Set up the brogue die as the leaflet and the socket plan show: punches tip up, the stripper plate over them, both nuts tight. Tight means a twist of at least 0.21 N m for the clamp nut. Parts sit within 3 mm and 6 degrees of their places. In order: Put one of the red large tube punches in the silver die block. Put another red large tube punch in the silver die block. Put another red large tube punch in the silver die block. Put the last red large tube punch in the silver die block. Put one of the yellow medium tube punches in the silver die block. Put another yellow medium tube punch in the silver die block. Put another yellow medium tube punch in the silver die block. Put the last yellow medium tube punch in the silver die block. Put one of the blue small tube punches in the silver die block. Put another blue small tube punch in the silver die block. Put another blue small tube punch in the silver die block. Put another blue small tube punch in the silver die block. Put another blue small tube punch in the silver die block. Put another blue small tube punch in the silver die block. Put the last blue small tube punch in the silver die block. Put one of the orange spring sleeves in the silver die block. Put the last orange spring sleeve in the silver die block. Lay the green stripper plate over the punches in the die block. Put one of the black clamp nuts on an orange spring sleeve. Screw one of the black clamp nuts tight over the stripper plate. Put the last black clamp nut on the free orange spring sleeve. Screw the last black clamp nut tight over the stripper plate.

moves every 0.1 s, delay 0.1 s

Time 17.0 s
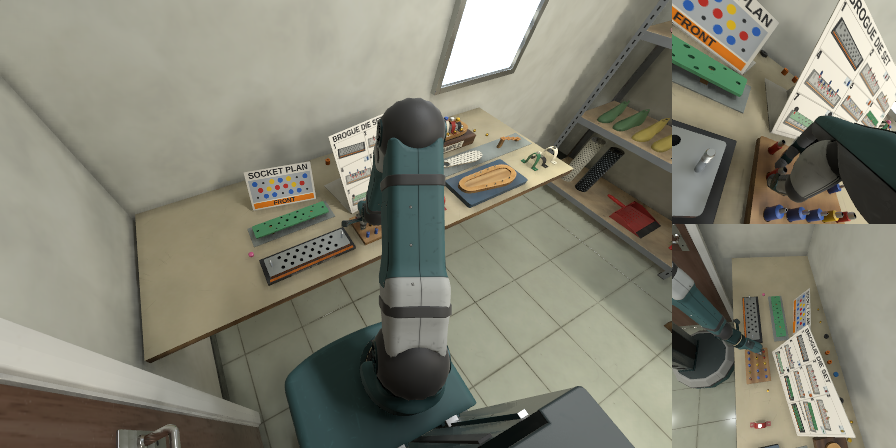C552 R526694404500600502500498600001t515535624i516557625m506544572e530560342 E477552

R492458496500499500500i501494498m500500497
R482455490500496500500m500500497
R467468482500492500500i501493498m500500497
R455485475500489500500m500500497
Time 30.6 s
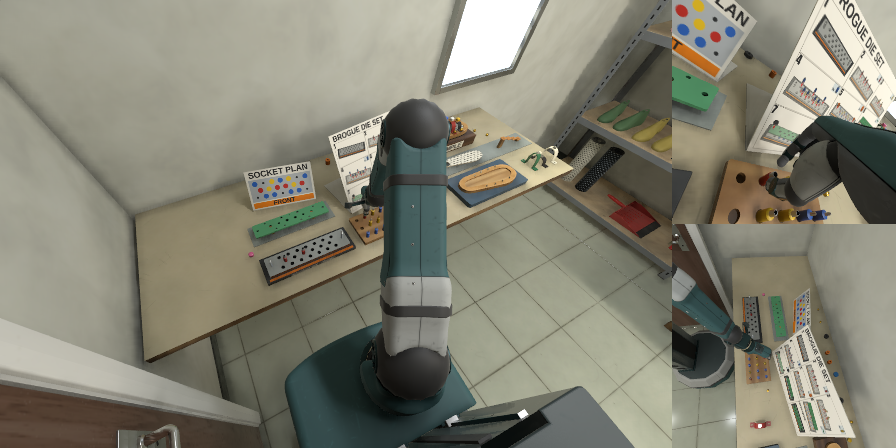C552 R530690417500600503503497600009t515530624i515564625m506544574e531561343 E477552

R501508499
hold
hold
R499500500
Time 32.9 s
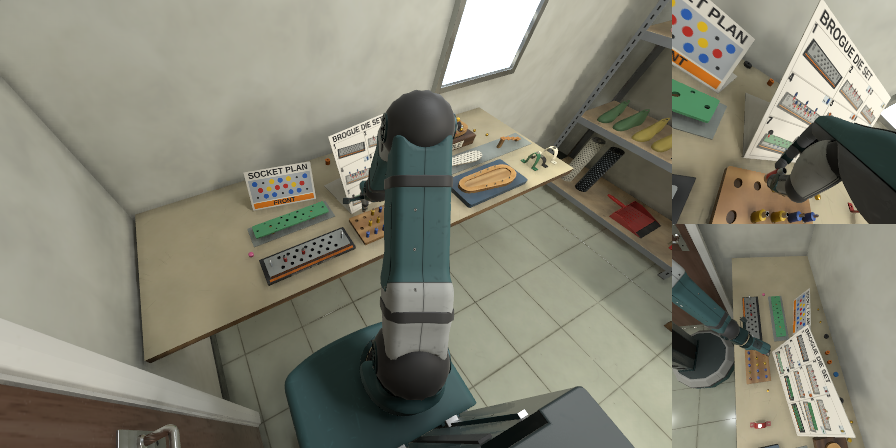C552 R527679415500600503501497600002t515534624i516557625m506544571e530553336 E477552

R454496465499489500500t501506498i501494498m500500497
R453499464500489500500t501507498m500500497
R452500463500488500500i501494498m500500497
R451501463499488500500m500500497
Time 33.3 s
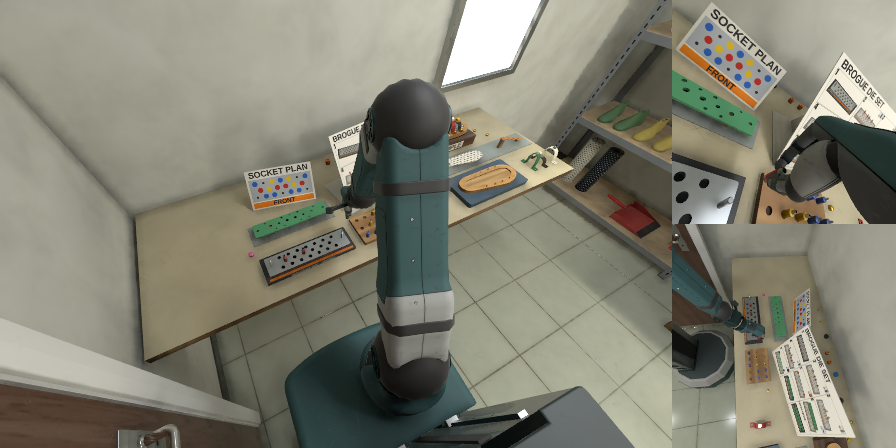C552 R510675401500600503487497599001t516535624i516557625m506544567e523547328 E477552

R450501463499487500500
R452503464500487501500m500501498
R459514469500489501500
R468527476499491501500
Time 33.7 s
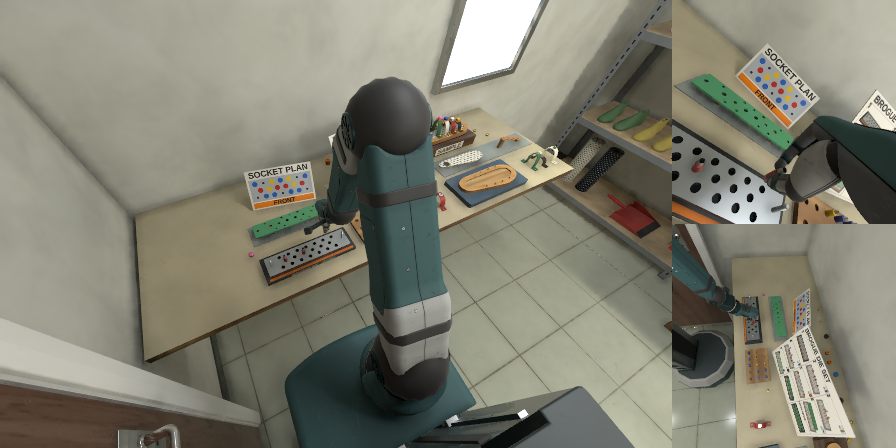C552 R491676387500600503469497595001t516535624i517557625m506545564e515544323 E477552

R480531486
R490526494500498501500
R496515498
hold
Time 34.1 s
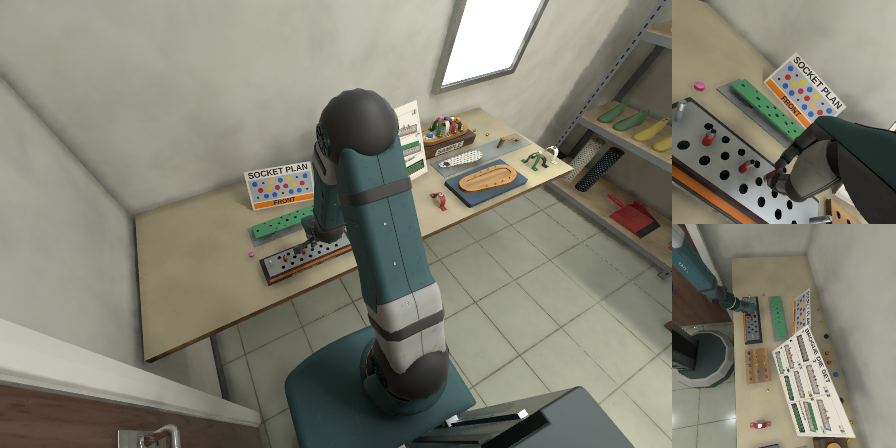C552 R482686380499600502462497592001t516535624i517557625m506545563e508551329 E477552

hold
hold
R500500500
R501502500
R501504501
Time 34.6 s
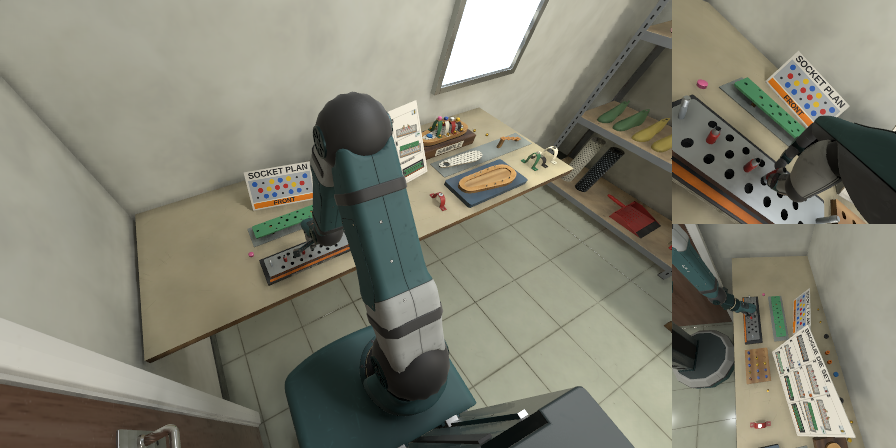C552 R482688380498600503462497592001t516535624i517557625m506545563e507552330 E477552

R501505501
R500505501
R500506500
R500506500
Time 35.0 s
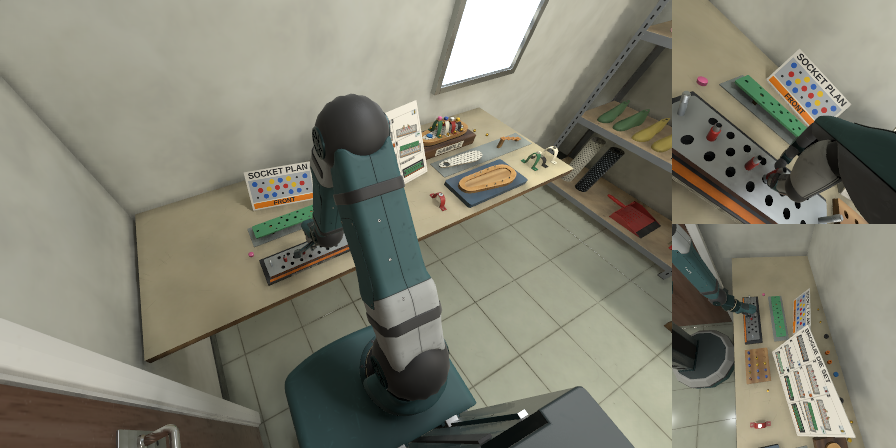C552 R482690380499600503462497592001t516535624i517557625m506545563e507553331 E477552

R500506500
R500506500
R500505500
hold
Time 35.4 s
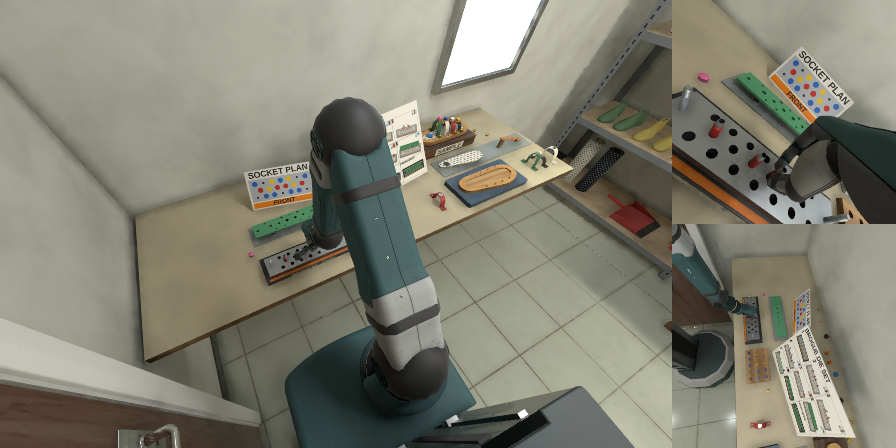C552 R482692380499600503462497592001t516535624i517557625m506545563e506555333 E477552

hold
Rt500504499i500497499
Rt500501500i500499500
Rt500498500i500502500
Rt500496500i500504500
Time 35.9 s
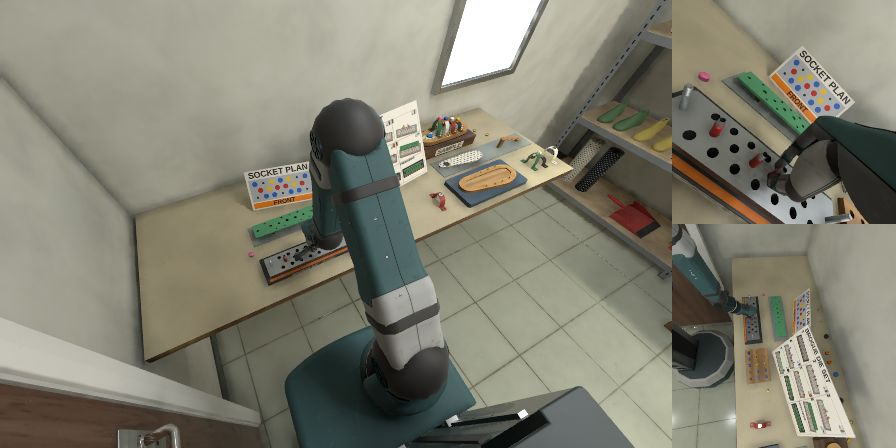C552 R482693381499600503462497592002t515534624i516557625m506545563e506556334 E477552

Ri500503500
Rt500498500
Ri499502500m500499505
Ri499503500m500500504
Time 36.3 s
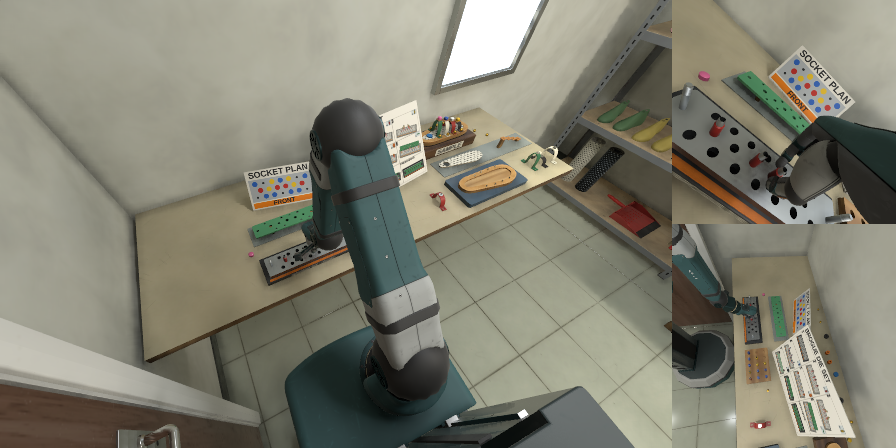C552 R482693380499600503462497592007t515531624i516561625m506545563e506556334 E477552

R500494500t500499500m500500505
R500480500m500501504
R508470503500502500500m500498505
R523470508500506500500m500498504
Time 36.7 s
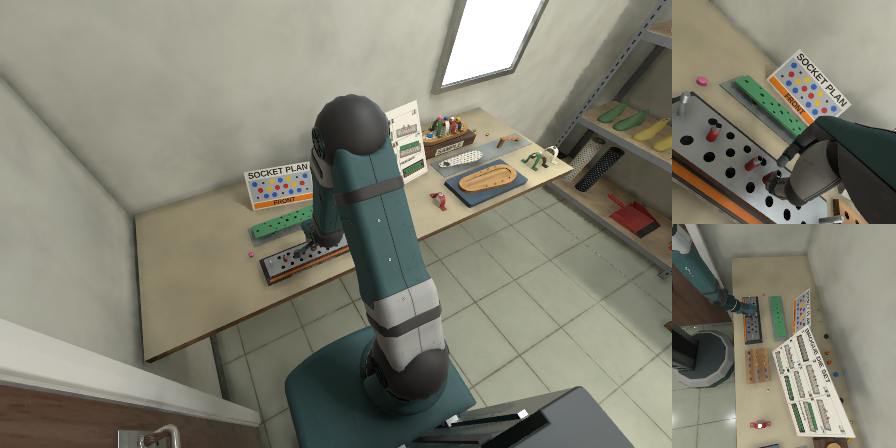C552 R482688380499600503462497592009t515530624i516564625m507545570e507553331 E477552

R538478514499510500500m500499504
R548489519499513500500
R554497521500514500500
R556500522500514499500
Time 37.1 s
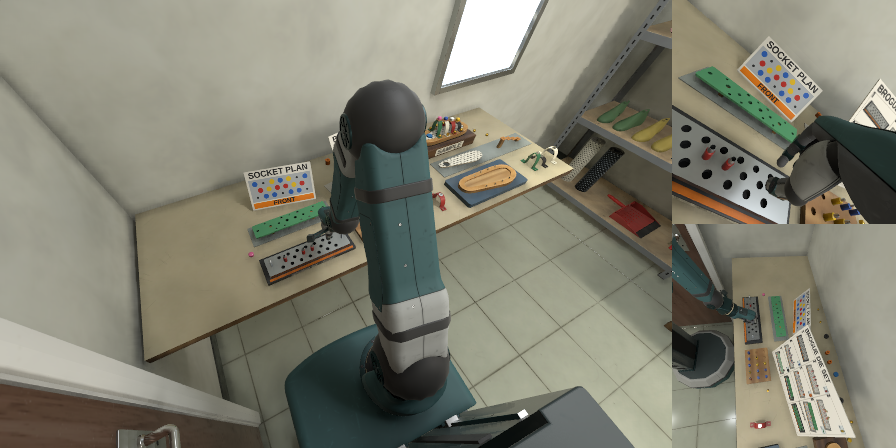C552 R498680386499600502476497597009t515530624i516564625m507543574e516547326 E477552

R557500522500514499500
R558500522500514499500
R558500521500514499500
R558501521500513499500
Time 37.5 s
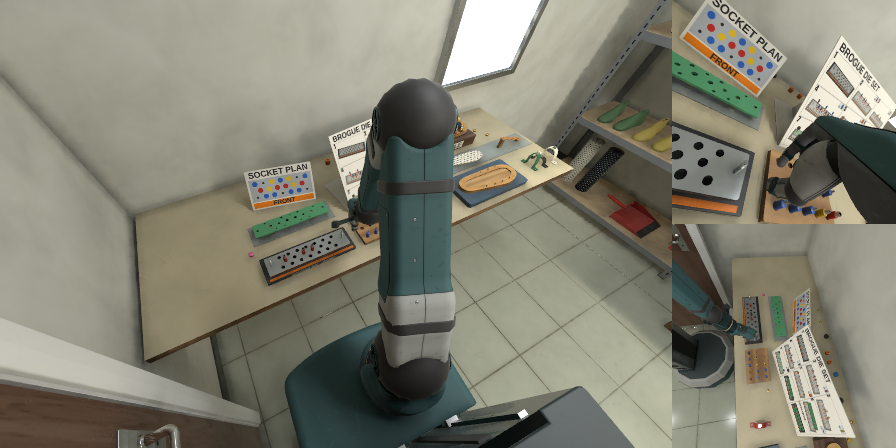C552 R520680395499600502496498600009t515530624i516564625m507543574e526547329 E477552

R558501521501513499500
R558500522501513500500
R558500521500512500500
R558501521500511499500
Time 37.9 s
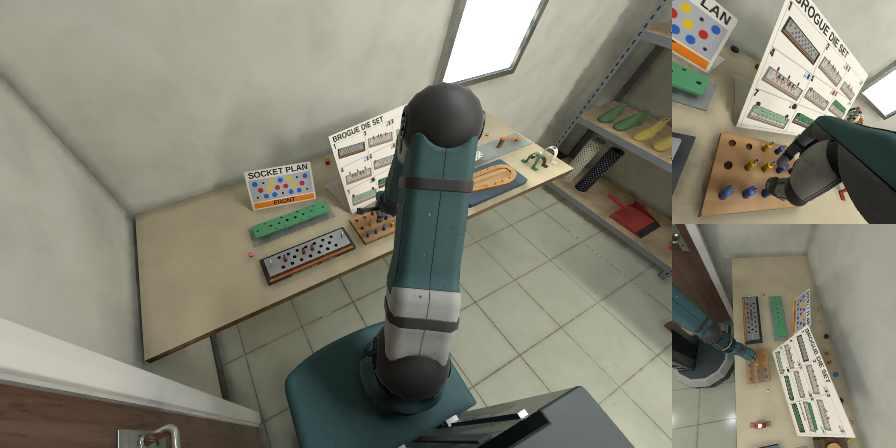C552 R542680403499600502514498599009t515530624i516564625m507543574e535550332 E477552

R552509518500509499500
R538523513500507499500
R523533507501504500500
R511532503
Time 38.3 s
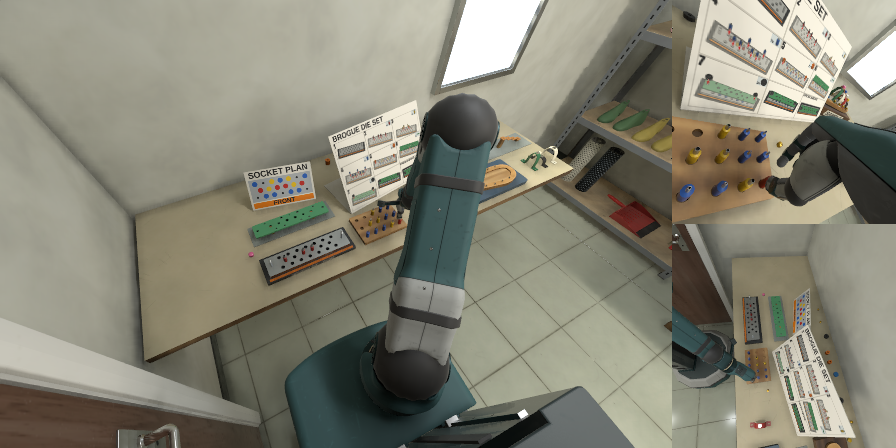C552 R559684409500600502525498597009t515530624i516564625m507543574e544556337 E477552

R504523500
hold
hold
R500500499500500500500
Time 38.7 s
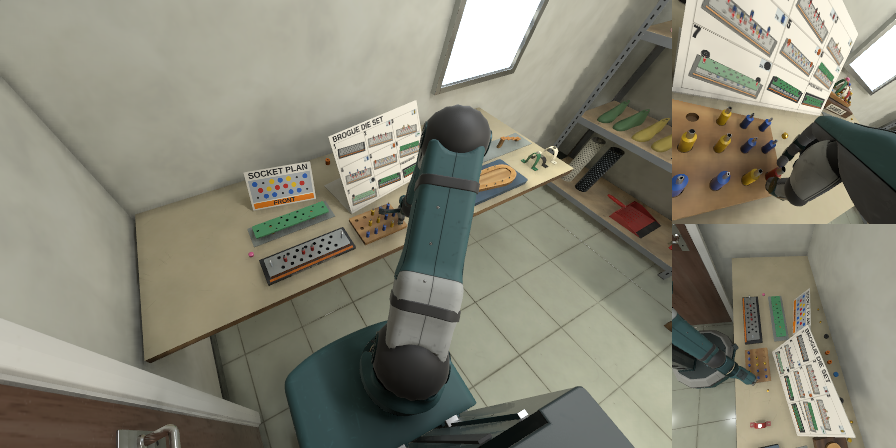C552 R562694410500600503526497596009t515530624i516564625m507543574e547563342 E477552

hold
Rt500504500i500497500
hold
Ri500496500
Rt499503500i500496500
Rt499503500i500496500
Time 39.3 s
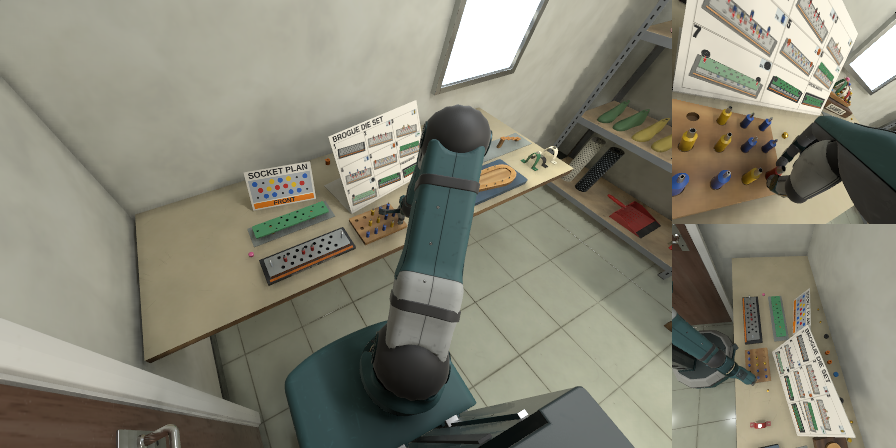C552 R562694410500600503527497596004t515534624i516561625m507544574e547563342 E477552

Rt500503500i500498500
R500494500t501501499i501498499
R500482500t501505498i501494498m500500497
R497468499500499500500t501506498i501493498
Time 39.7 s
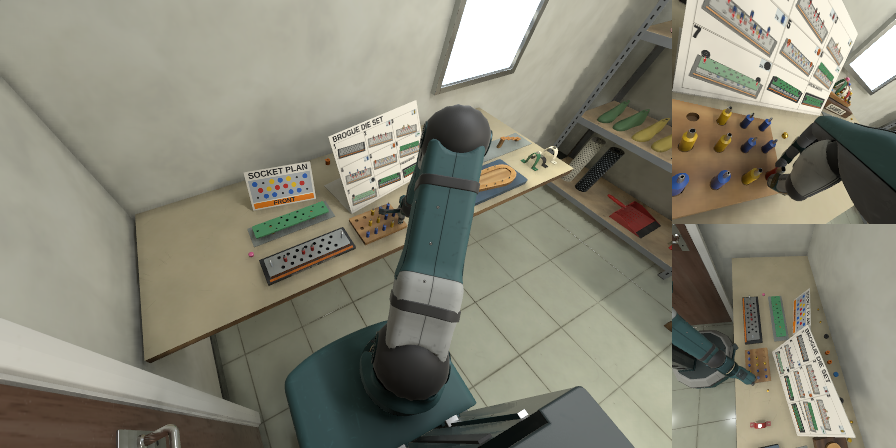C552 R561693410500600503527497596002t515535624i516559626m507544574e547562342 E477552

R489457497500498500500m500500497
R477460492500496500500t500506498m500500497
R462474487500493500500t500507498i501493498m500500497
R451490483499490500500m500500497
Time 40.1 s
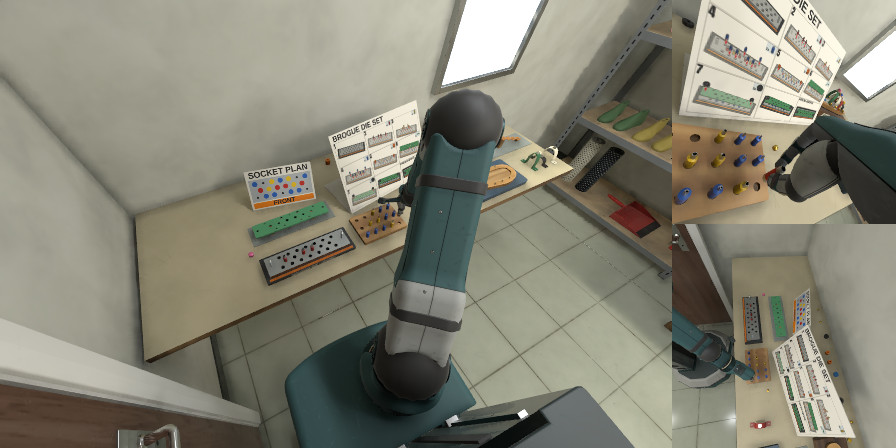C552 R559680409500600503525497597001t515535624i516558625m507544571e543552333 E477552

R446497482499489500500m500500497
R445500481500488500500
R444500481500488500500m500500497
R444500481500487500500
